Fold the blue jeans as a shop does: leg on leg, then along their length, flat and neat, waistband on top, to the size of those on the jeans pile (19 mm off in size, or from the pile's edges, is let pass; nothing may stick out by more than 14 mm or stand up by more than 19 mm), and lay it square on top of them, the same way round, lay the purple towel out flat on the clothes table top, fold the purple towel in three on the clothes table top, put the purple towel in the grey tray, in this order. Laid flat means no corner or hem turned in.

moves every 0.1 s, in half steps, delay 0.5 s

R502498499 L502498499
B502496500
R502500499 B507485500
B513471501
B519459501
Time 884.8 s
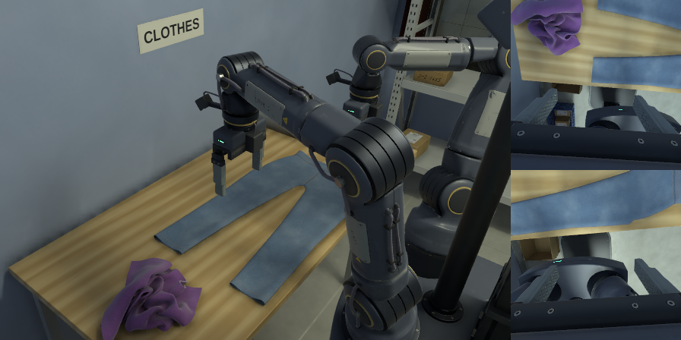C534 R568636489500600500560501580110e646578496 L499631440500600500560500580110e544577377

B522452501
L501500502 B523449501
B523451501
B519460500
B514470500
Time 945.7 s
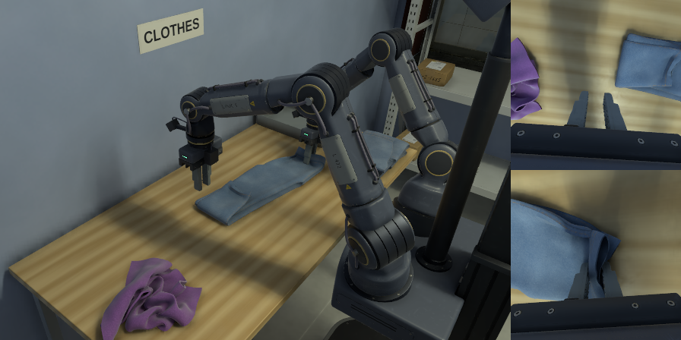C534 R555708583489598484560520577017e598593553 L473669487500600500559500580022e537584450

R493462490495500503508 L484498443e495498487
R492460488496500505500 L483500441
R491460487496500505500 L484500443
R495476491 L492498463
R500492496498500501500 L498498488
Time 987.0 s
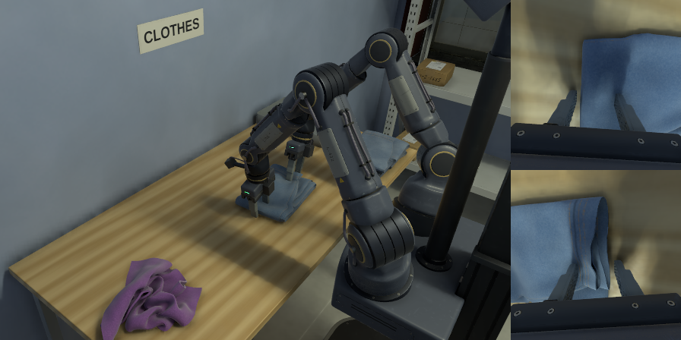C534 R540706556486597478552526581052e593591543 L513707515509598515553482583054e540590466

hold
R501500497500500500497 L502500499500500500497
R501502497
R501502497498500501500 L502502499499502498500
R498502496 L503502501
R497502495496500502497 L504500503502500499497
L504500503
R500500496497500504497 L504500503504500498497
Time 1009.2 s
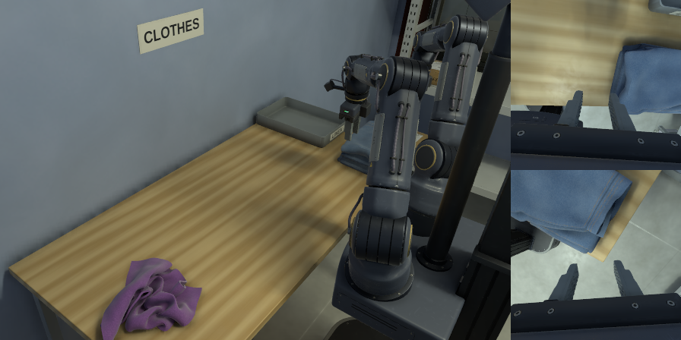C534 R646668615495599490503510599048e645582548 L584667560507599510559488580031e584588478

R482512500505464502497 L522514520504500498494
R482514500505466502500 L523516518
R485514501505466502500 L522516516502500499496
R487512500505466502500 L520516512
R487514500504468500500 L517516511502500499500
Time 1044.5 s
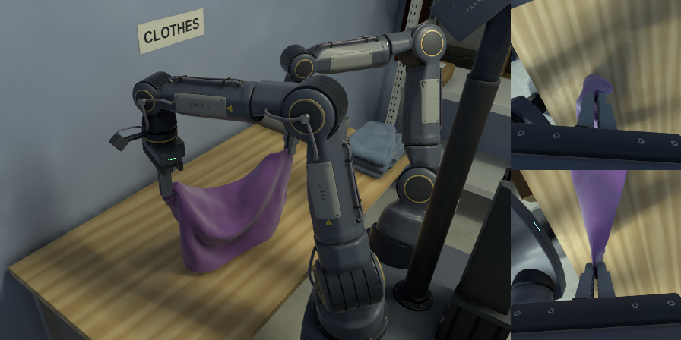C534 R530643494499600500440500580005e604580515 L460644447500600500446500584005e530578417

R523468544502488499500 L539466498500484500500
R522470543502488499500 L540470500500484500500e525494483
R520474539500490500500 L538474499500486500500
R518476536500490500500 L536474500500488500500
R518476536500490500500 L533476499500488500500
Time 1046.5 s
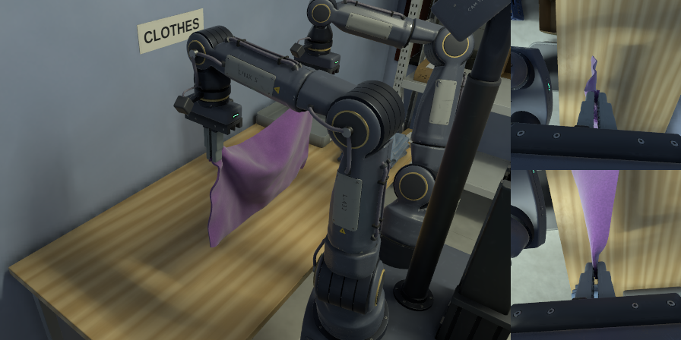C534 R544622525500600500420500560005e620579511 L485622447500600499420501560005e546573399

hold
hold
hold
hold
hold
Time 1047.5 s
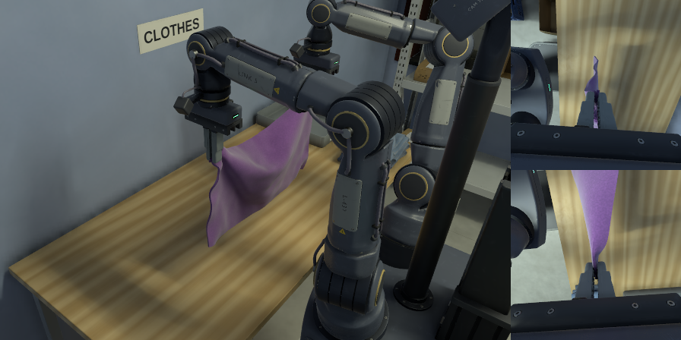C534 R544622524500600500420500560005e619579512 L485623447500600499420501560005e546573399

hold
hold
hold
hold
hold
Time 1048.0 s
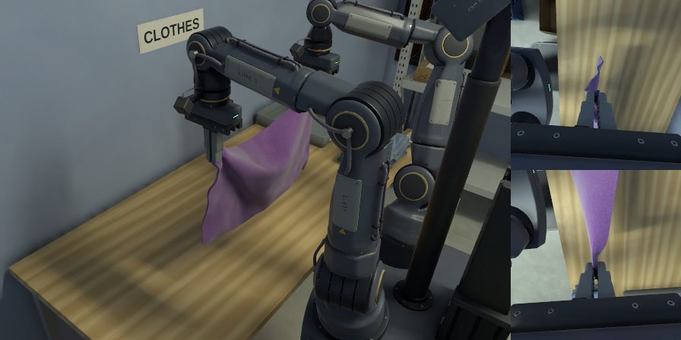C534 R544622524500600500420500560005e619579512 L485623447500600499420501560005e546573399

hold
hold
hold
hold
hold
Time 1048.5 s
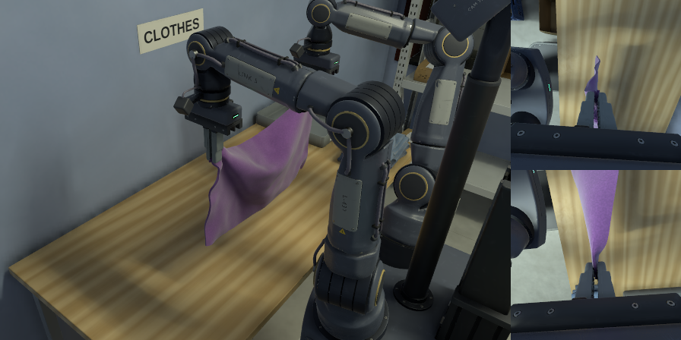C534 R544622524500600500420500560005e619579512 L485623447500600499420501560005e546573399

hold
hold
hold
hold
hold
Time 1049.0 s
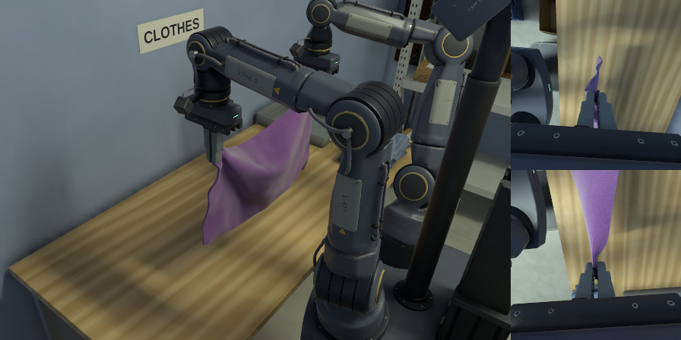C534 R544622524500600500420500560005e619579512 L485623447500600499420501560005e546573399

hold
hold
hold
hold
hold
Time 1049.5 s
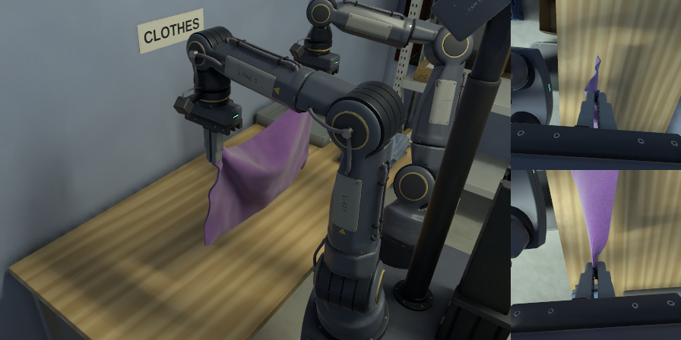C534 R544622524500600500420500560005e619579512 L485623447500600499420501560005e546573399

hold
R503498501 L501496497
R503498505498500501500 L499494494
R504498507 L498494492
R505498504 L498498492
R506498504 L498500492
R506498504 L496500493
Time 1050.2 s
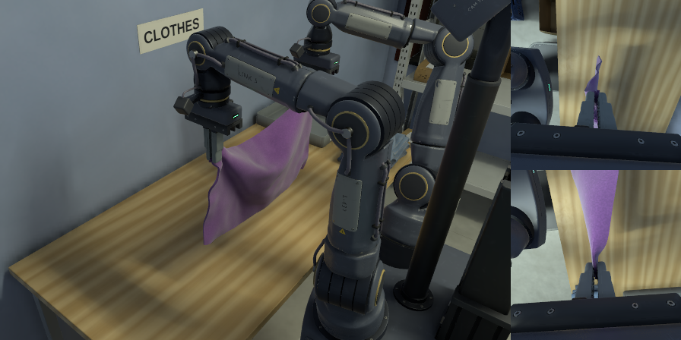C534 R544622524500600500420500560005e619579512 L485623447500600499420501560005e546573399

R506500504 L496498493
R505500506 L496498493
R505500506 L498498492
R506498504 L498498492
R506498504 L498498492
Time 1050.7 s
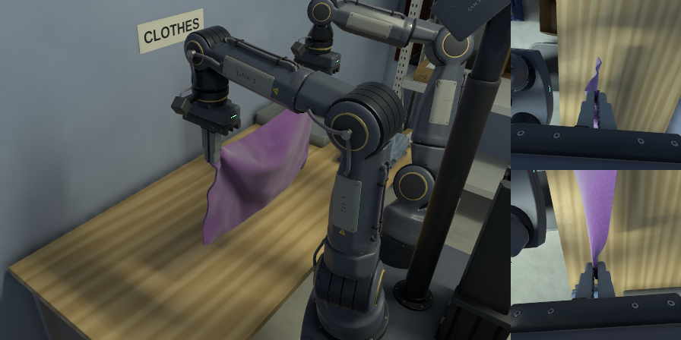C534 R545622526500600500420500560005e620579511 L484622445500600500420501560005e546573398

R506498504 L496500493
R506498504 L496500493
R506498504 L498498492
R506498504 L498498492
R505498504 L496498493
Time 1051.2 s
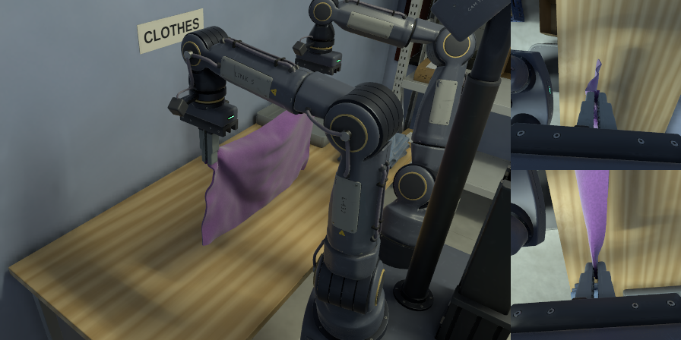C534 R546622528500600500420500560005e621579511 L483622444500600500420501560005e545573397

R505500504 L496498493
R507500505 L498498492
R501498497 L502500499
hold
hold
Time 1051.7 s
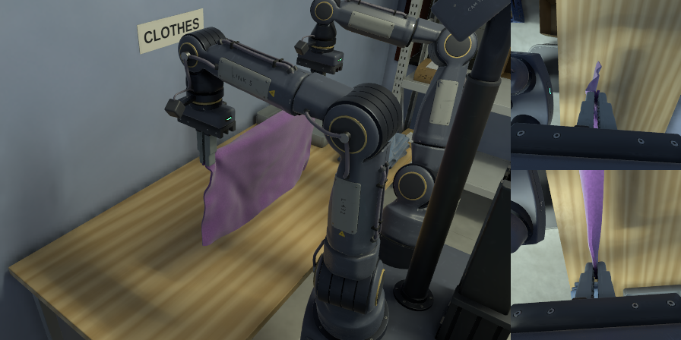C534 R547622529500600499420500560005e621579511 L482622442500600500420501560005e545573397

hold
hold
hold
hold
hold
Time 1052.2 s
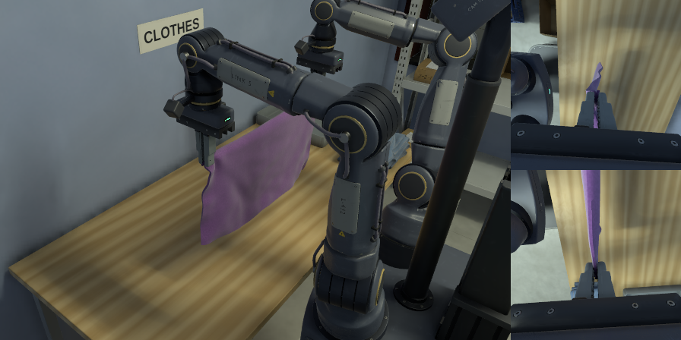C534 R547622529499600499420500560005e621579511 L482622442500600500420501560005e545573397

hold
hold
hold
hold
hold
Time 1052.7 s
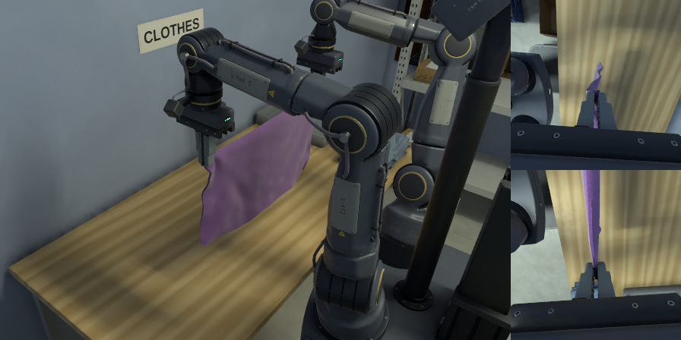C534 R547622529500600499420500560005e621579511 L482622442500600500420501560005e545573397

hold
hold
hold
hold
Le494502488
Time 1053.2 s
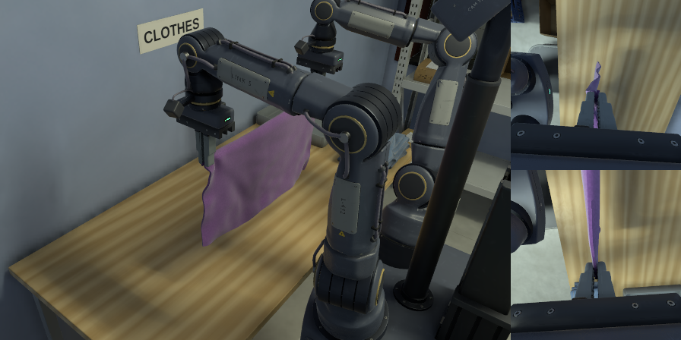C534 R547622529500600499420500560005e621579511 L482622442500600500420501560005e545573397

L503498496e483504475
Le477504469
Le476504472
Le478506475
Le481506481
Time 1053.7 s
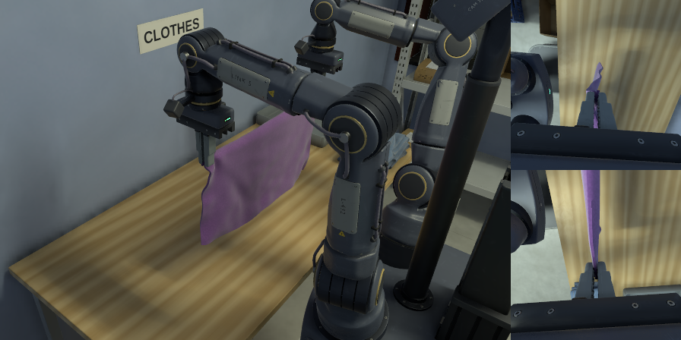C534 R547622529500600499420500560005e621579511 L482622442500600500420500560005e545573397

L502498499
Le486504487
hold
Le486506485
R509502495 L509502495
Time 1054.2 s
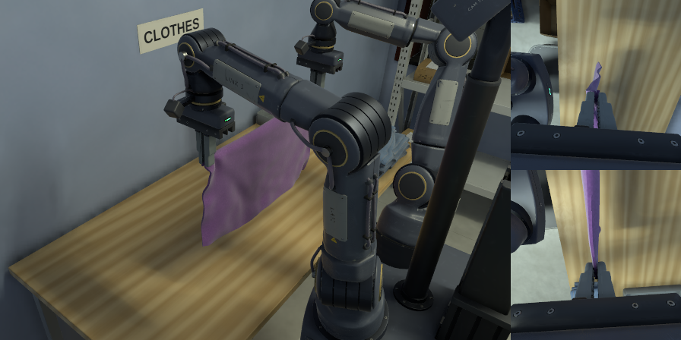C534 R547622529500600499420500560005e621579511 L482622442500600500420500560005e539574390

R519506488 L516506487
R526508484 L526508484501500502500
R528510484 L528510484
R528512484 L527512482
R528514484 L528514484
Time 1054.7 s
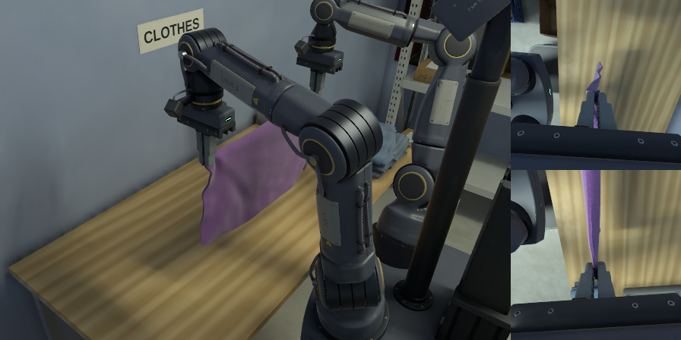C534 R547622529500600499420500560005e621579511 L482622442500600500420500560005e535575386

R529518483 L528516484
R528518484502498499500 L528518484
R527520482 L527520482
R527522482 L527522482
R526524484 L526524484
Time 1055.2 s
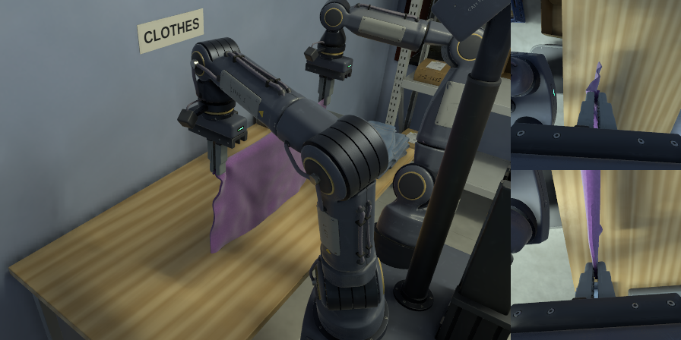C534 R553625525499600500420500560005e627578505 L488625438500600500420500560005e535577377

R524526485 L524526485
R520530487 L520528487
R517532489 L517530489
R514534493 L513534491
R512538494 L512538492
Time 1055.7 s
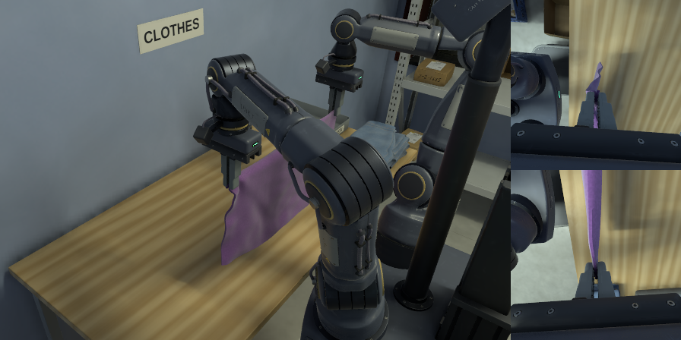C534 R560631521500600500419500559005e634577498 L495631434500600500420500560005e535580368

R510542493 L510544493
R508546494 L508548494
R504546498 L503546496
R497540504 L495540503
R486538512 L483536511
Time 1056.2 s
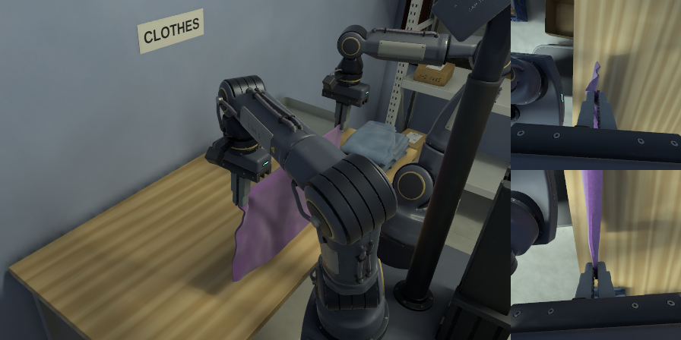C534 R564640518500600500419500559005e638578493 L500640431500600500420500560005e536583362

R473534523 L473534521
R462534531 L462532531
R456532536 L455532535
R455534535 L455532535
R457536531 L457534531
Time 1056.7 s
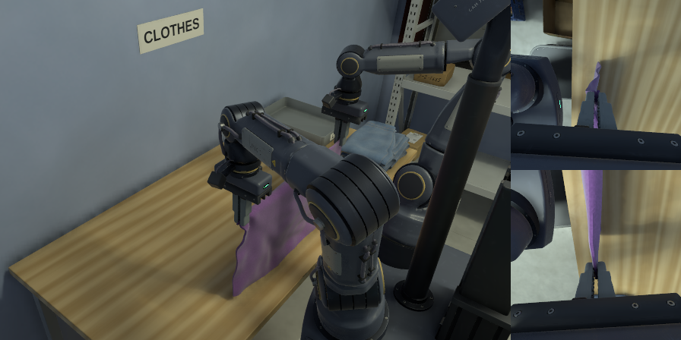C534 R565652518500600500419500559005e638578494 L500652431500600500420500560005e536583362

R461538529 L459538530
R465540527 L463540528
R465542527 L463542528e486498577
R465542527 L463542528e483502576
R465542527 L463542528
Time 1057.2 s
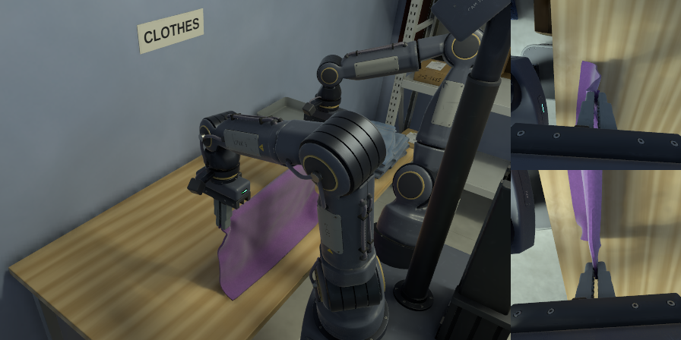C534 R554661526500600500420500559005e627578506 L489661439500600500420500560005e535577379

R465542527 L465542527
R465542527 L464542525
R466540526 L465540525
R466540526 L466540526
R468540525 L466540526
